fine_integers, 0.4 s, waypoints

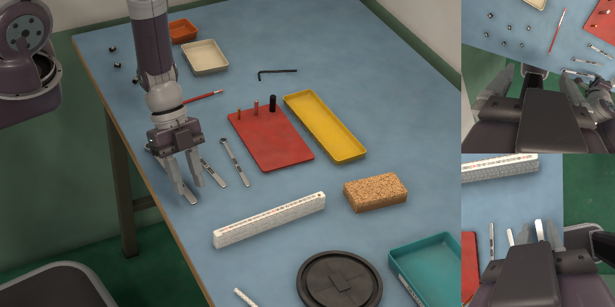R 308 -287 37, -3 -50 -86, -100 5 1, 33. L 412 36 237, 0 0 -100, 0 -100 0, 94. Camera -221 -1220 1069, 42 62 -66, 83 -55 1
30835,-28662,3661,18756,-19614,4986,3300,41230,3551,23745,-31401,2,33,9400

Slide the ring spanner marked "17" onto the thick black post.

30996,-28658,1535,18864,-19596,5080,3300,41224,3546,23745,-31406,1,15,9400
